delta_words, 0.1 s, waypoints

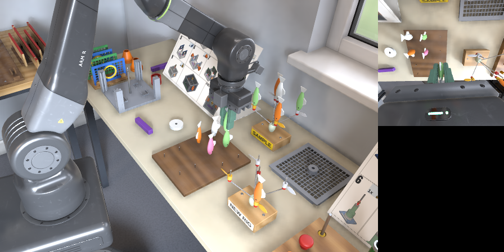R 110 594 737, 0 100 0, 62 0 -78, 13. Base. Camera 1548, 1 64 77, 100 -1 0

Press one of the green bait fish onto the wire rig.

R right 20 up 30 near 20 cw 17 close 13 B500500500
